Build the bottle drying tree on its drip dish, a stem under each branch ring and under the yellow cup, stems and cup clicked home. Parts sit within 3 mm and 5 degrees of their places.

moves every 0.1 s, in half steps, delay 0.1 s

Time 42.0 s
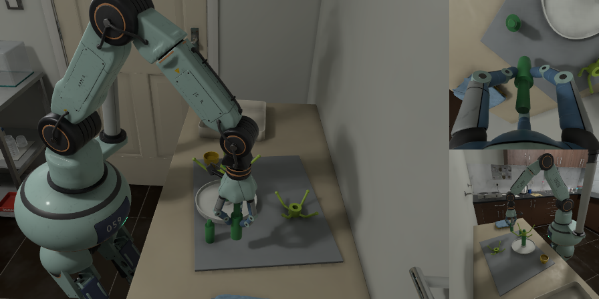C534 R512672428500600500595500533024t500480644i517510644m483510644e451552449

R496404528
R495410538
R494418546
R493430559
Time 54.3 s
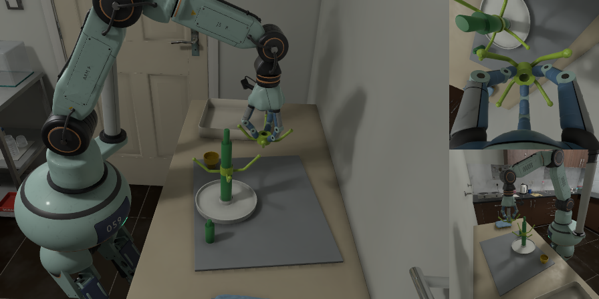C534 R530635470501600500599499513030t500478645i520512645m480512645e446547464

R418460519500476502500
R427474515499482502500
R441486512499488502500
R461494509500494502500
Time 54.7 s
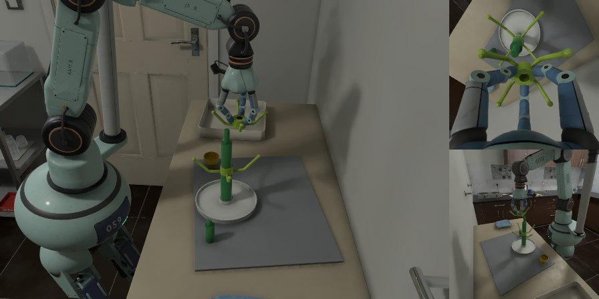C534 R513625474501600500595499530030t500478645i520512645m480512645e429540464

R477498505
R488500503
hold
hold
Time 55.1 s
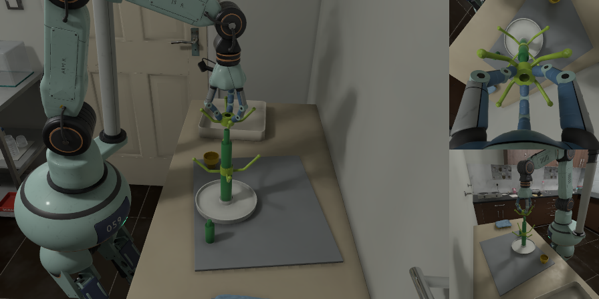C534 R507625475501600500595499532030t500478645i520512645m480512645e423538463

hold
hold
hold
hold
R498506499500500498500
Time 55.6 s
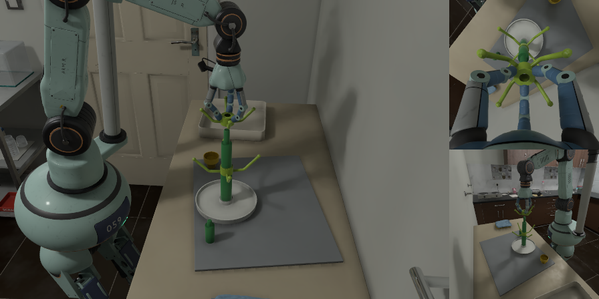C534 R507625475500600500595500532030t500478645i520512645m480512645e424539463

R496514499
R498518499500500498500
R500520498
R500520500
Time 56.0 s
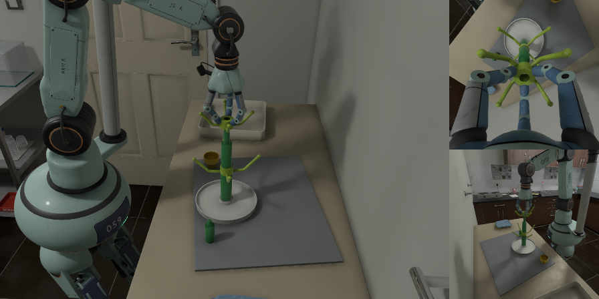C534 R506628475501600500595499532030t500478645i520512645m480512645e423538463

R500520500
R500524500
R500530500
R500534500
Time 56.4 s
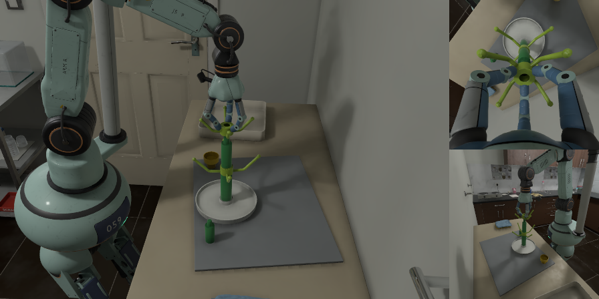C534 R506633475501600500595499532030t500478645i520512645m480512645e425539463

R500534500
R500526500
R500518500
R500510500
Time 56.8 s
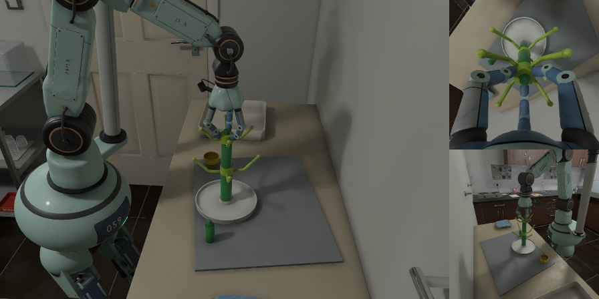C534 R506640475501600500595499533030t500478645i520512645m480512645e427540464

R500506500
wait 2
Rt500514494i480488489m520488489
R500500500t500499500i499500500m501500500
Rt500498500i502501500m498501500
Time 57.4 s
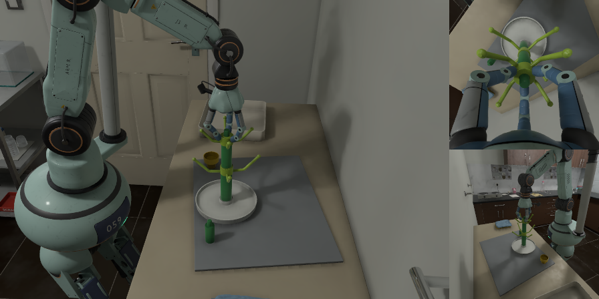C534 R506641475502600500595499533030t500477645i520512645m480512645e428540464

Rt500497500i503502500m497502500
Rt500493500i506504500m494504500
Rt500491501i508504501m492504501
Rt500493501i506503501m494503501
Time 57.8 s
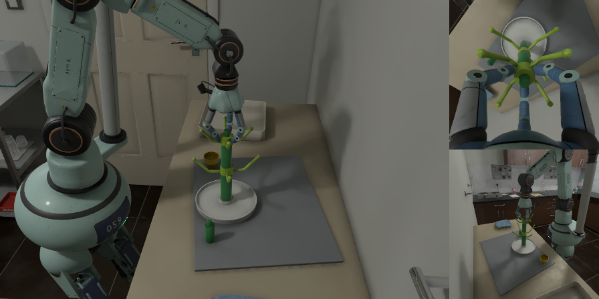C534 R506641475502600500595499533041t500472645i524515645m475515645e428540464

R500498500t500498501i502500501m499500501
R500488500t500508498i490494497m510494497
R500474500t500503501i497498501m503498501
R500458498t500510497i487492495m513492495
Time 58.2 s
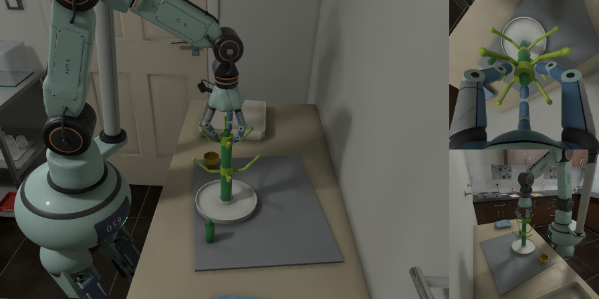C534 R506639475502600500595499533041t500471645i524514645m476514645e427540464

R498446492t500498501i502501501m498501501
R494438483t500498501i503502501m497502501
R491436471
R488452458
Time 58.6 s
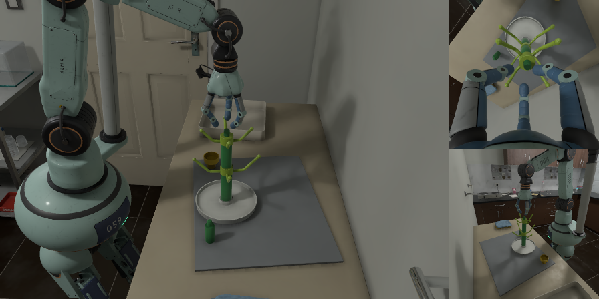C534 R505626472502600500595498533039t500471646i523513646m477514646e422538463

R486474448
R482498441
R481520435
R481540437
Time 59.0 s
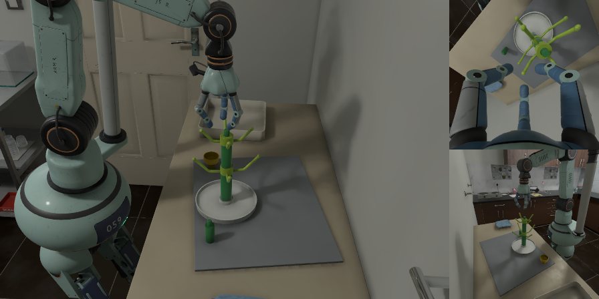C534 R502622460502600500595498532043t500470647i525515646m475515646e417537462

R482554441
R483566446
R485574452
R486580458
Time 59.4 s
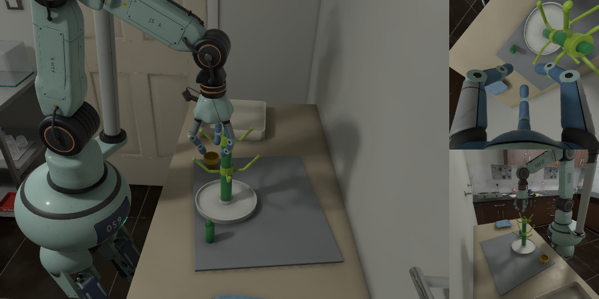C534 R498635448501600500595499533043t500470647i525515646m475515646e418537461

R489586463
R491590469500500502500
R492590475
R494592481
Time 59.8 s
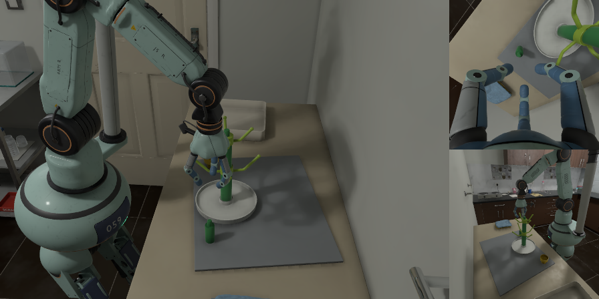C534 R495655440500600501594500533043t500470647i525515646m475515646e426540458

R494590485
R496578491
R497562495
R500542498
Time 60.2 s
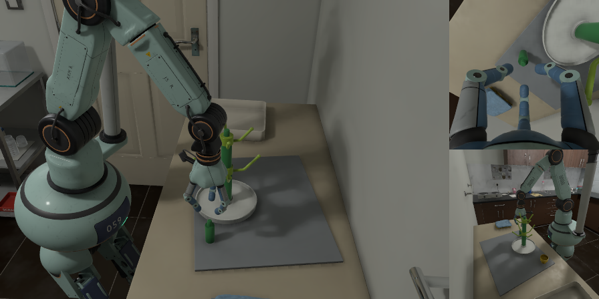C534 R495673437500600501594500533043t500470647i525515646m475515646e439544454

R500522498
R500510500
R498504500498502500500
hold
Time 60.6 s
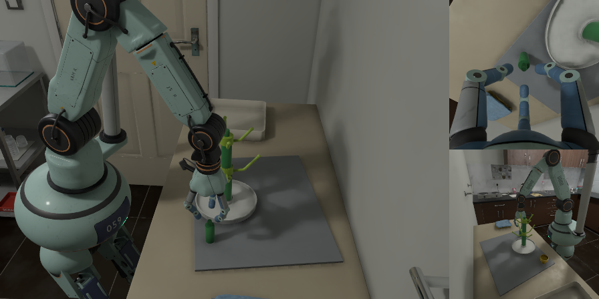C534 R494678437500600500595500533043t500470647i525515646m475515646e443547452

R500500500500500500500
hold
hold
hold
R502512501
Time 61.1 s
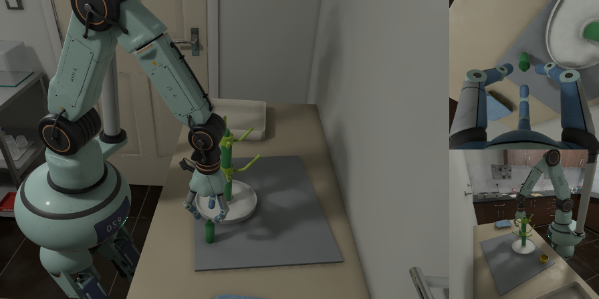C534 R494678437500600500595500532043t500470647i525515646m475515646e443547452

R504530501
R504548499
R502558500
R500552500
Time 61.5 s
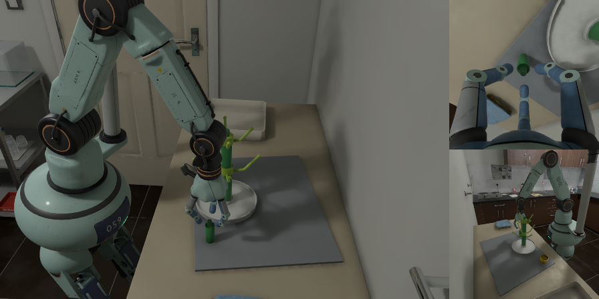C534 R495684437500600500595500532043t500470647i525515646m475515646e448550451

R498536500t500505500i496498500m504497500
R498518500
R500510500t500505500
Rt500505500i496498500m504498500
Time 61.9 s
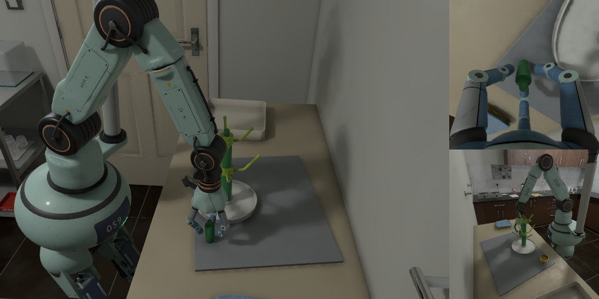C534 R495693437500600500595500532037t500474647i523514646m477513647e454554449

Rt500501500i500499500m501500500
Rt500507497i491495496m510495496
Rt500505500i497498500m504498500
hold
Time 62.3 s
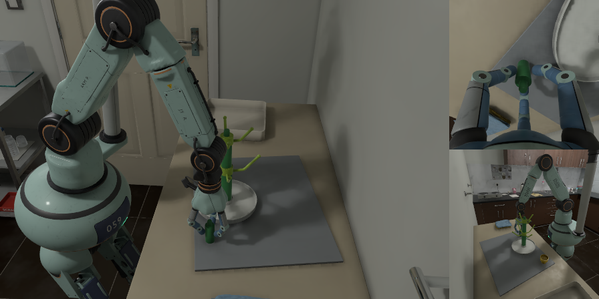C534 R495693437500600500595500532029t500478646i520511646m480512646e455554449

Rt500503499i496498499m505497498
Rt500515491i479488487m521487486
Rt500526483i467481474m533480473
Rt500528481i465480471m534480470
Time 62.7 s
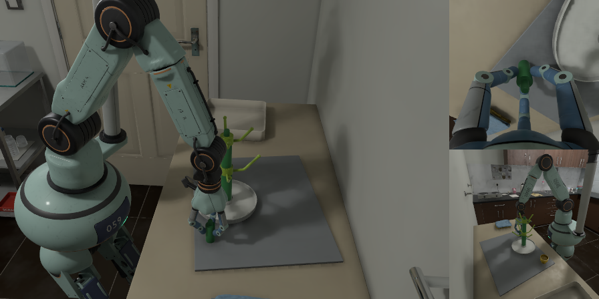C534 R495693437500600500595500532022t500481646i517510645m484510645e455554449

Rt500527482i466481472m534481472
hold
Rt500526484
hold
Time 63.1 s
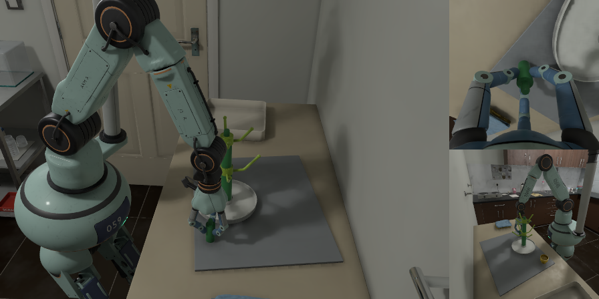C534 R495693437500600500595500532020t500483644i516509644m485509644e455554449

R500498500
R500488500
R500472500
R500450500
R500432500
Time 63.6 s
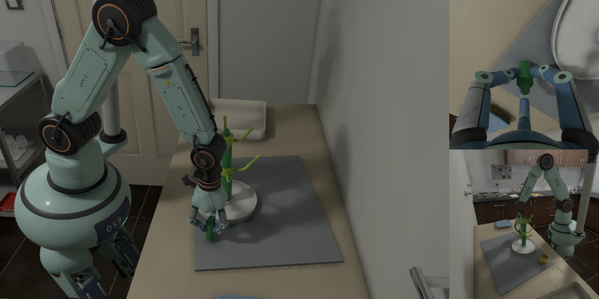C534 R495690437500600500595500532020t500483644i516509644m485509644e452553449

R500414502
R501400506
R502396508
R504396509
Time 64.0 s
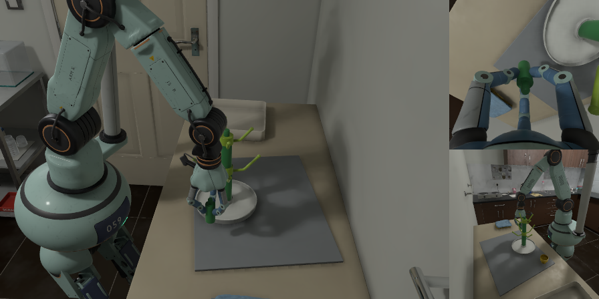C534 R495672437500600500595500532020t500483644i516509644m485509644e439544454

R505396513
R506398517
R507402523
R511404528
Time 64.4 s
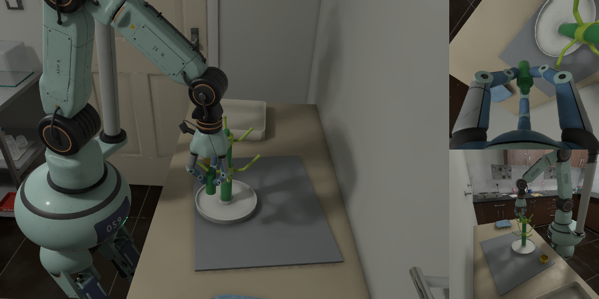C534 R496648440501600500595500532020t500483644i516509644m485510644e424539459

R513412536
R514420544t500525484i465482472
R517434556
R520450567
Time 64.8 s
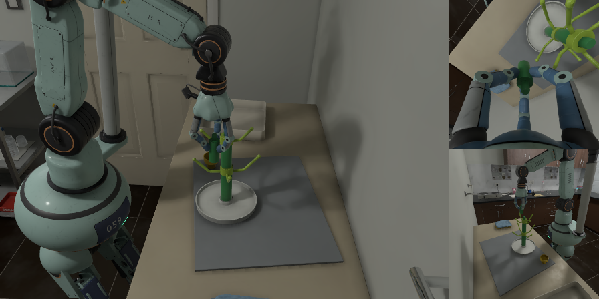C534 R498628448500600499595500532020t500483644i516509644m485510644e417537461

R524466577
R525480580
R524492577
R519500563
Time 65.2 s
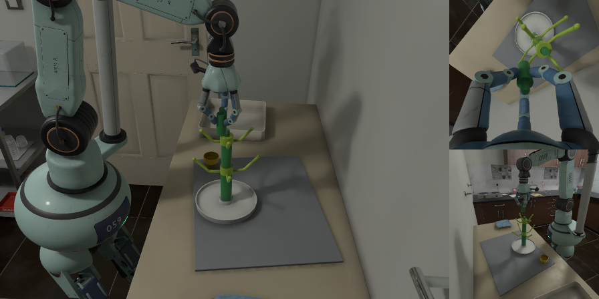C534 R503620464500600499595500532020t500483644i516509644m485509644e418538462

R512502544502498500500
R508500525
R505500511
R501500504
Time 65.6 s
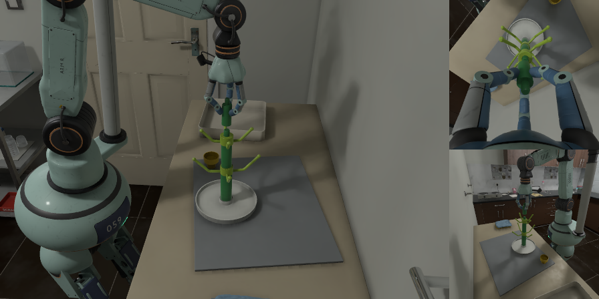C534 R506620475500600500595500533020t500483644i516509644m485509644e422538463

hold
hold
hold
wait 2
R498508499501500498500
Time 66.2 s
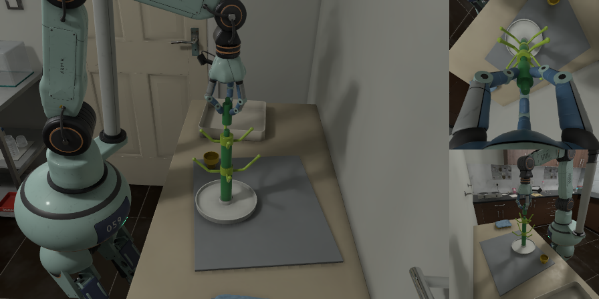C534 R506620475500600500595500533020t500483644i516509644m485509644e422538463

R498516499503500495500
R498518499503500497500
R500518498
R500518500
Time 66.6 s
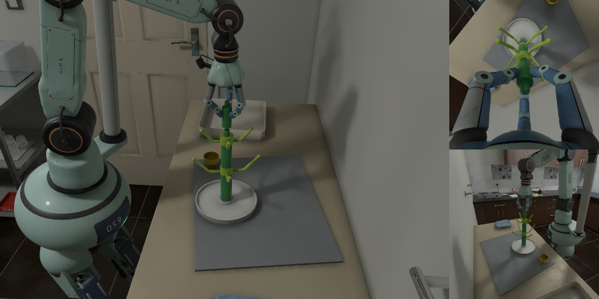C534 R506623475502600502594497533020t500483644i516509644m485509644e421538463

R500520500
R500524500t500525485i465483471
R500526500
R500518500
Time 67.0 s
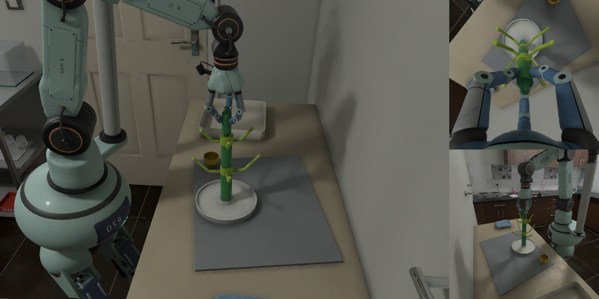C534 R506627475502600502594497533020t500483644i516509644m485509644e422538463

hold
hold
R500508500
R500514500
R500518500
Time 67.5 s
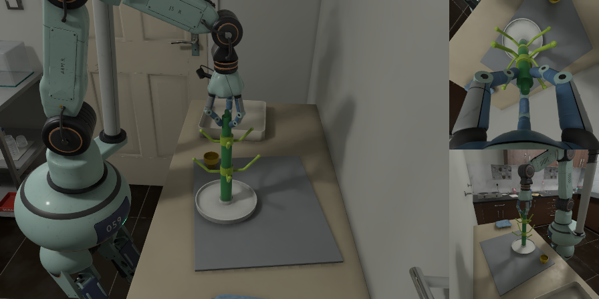C534 R506629475502600502594497533020t500483644i516510644m485509644e423538463

R500524500
R500524500t500526484i467481474m533480473
hold
R500516500
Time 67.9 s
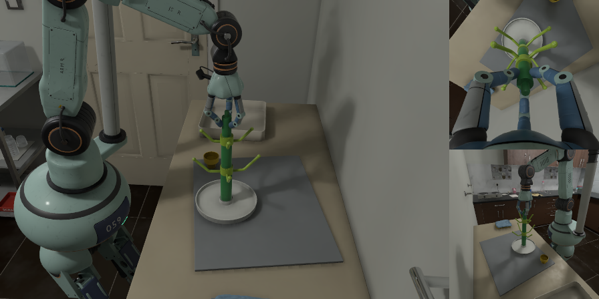C534 R506630475503600502594496533019t500483644i516510643m485509644e423538463

R500508500
R500502500
R500496500
R500494500
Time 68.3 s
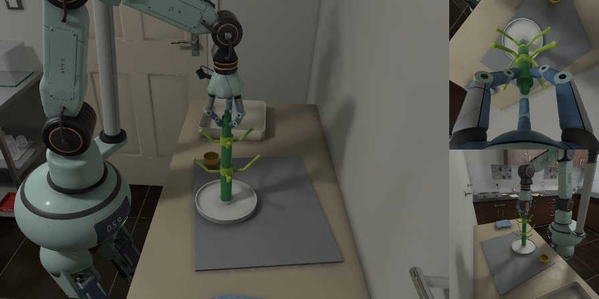C534 R506629475502600502594497533020t500483644i516509644m485509644e423538463

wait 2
R500498500t500514493i481489489m519489489
Rt500500499i499500500m501500500
Rt500498500i502501500m498501500
R500500500t500496500i503502500m497502500
Rt500496500i503502500m497502500
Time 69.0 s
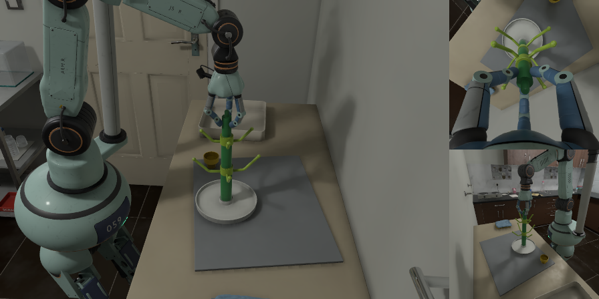C534 R506629475502600502594497533024t500481645i518510645m483510645e423538463

Rt500497500m498501500
Rt500497500i502501500m497502500
R500498500t500497501i503502501m496502501
R500488500t500496501i503502501m496502501
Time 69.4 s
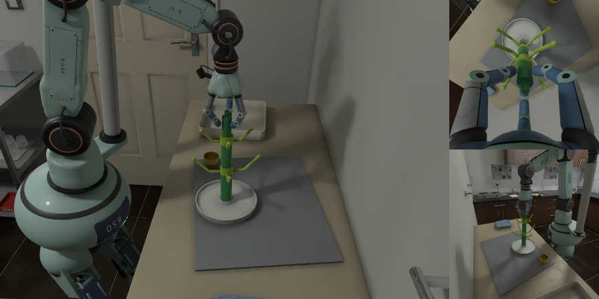C534 R506629475502600502594497533031t500476645i521512645m480512645e423538463

R500472500t500491501i508504501m492504501
R499454502t500481501i516509501m484509501
R499438504t500483501
R497432513
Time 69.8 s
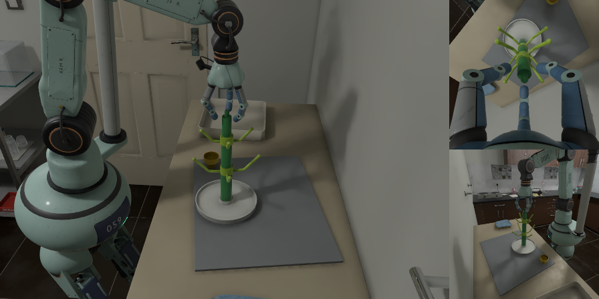C534 R506621475502600502594497533056t500463646i531518646m469518646e421538463

R494438526i505503500
R489460542m498501500
R486490555
R484520565
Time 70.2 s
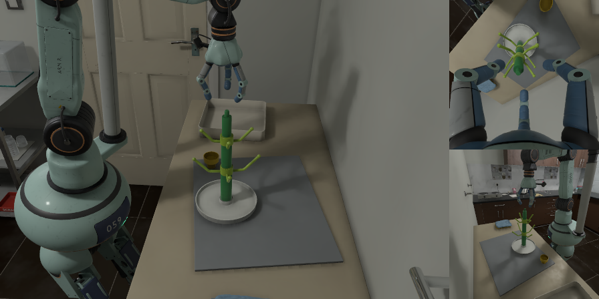C534 R504610482503600502595497532072t500456646i538522647m462522647e418537463

R481544570500500502500
R481562570
R482572566500500500500
R484580561500500500500
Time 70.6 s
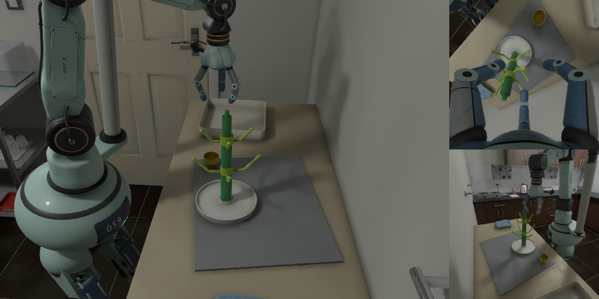C534 R500621498502600501595498533072t500456646i538522647m462522647e420538465

R485584559500500502500
R486588555
R487592550
R488594546500500500500
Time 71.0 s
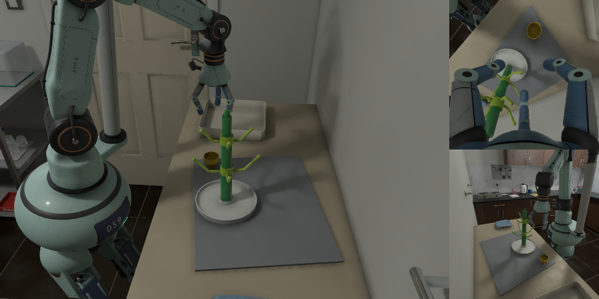C534 R497640510501600500595499533072t500456646i538522647m462522647e428540470

R487594542
R489598540
R492598535
R492598529
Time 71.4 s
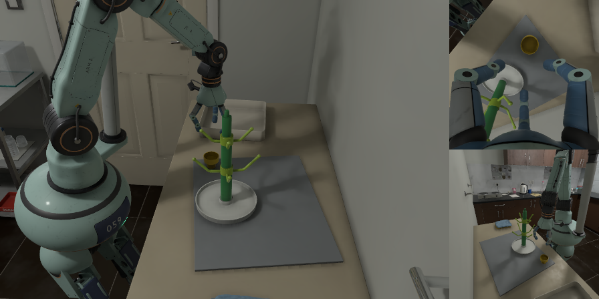C534 R495661520500600500595500533072t500456646i538522647m462522647e438544478

R493596524500500500500
R495584515
R498564509
R499542504
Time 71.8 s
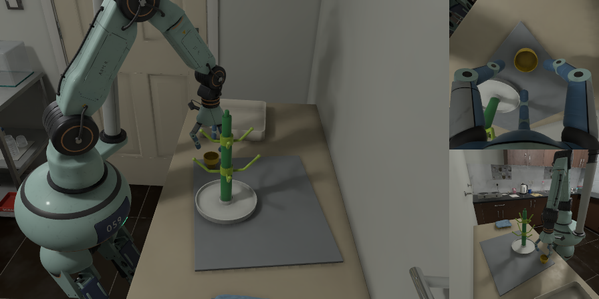C534 R494681525500600500594500533072t500456646i538522647m462522647e449551488

R498524500
R500512500
R500506500
hold
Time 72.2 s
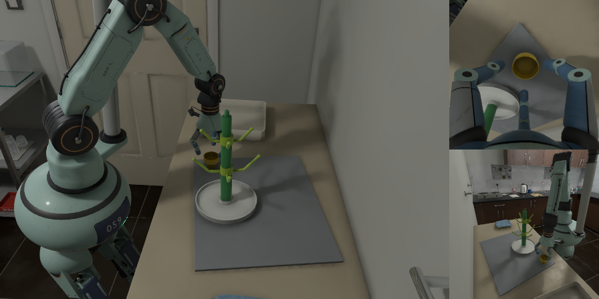C534 R493686525500600500594500533072t500456646i538522647m462522647e453554490

hold
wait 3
R500508502
R501516504
R501524504
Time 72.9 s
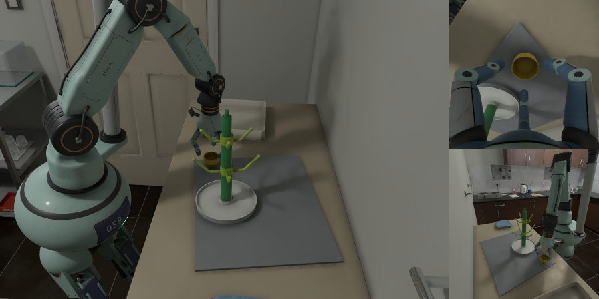C534 R493687525500600500594500533072t500456646i538522647m462522647e453555491

R501528504
R500524502
R500516500t500505500i496498500m504498500
hold
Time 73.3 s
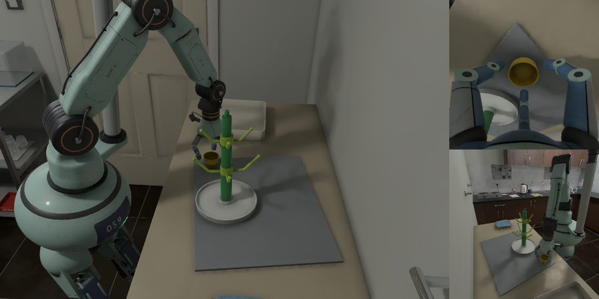C534 R494692526500600500594500533072t500456646i538522647m462522647e457558493

R500504500t500505500i496498500m504498500
Rt500505500i496498500m504497500
Rt500505500i496498500m504497500
Rt500505500i496497500m504497500
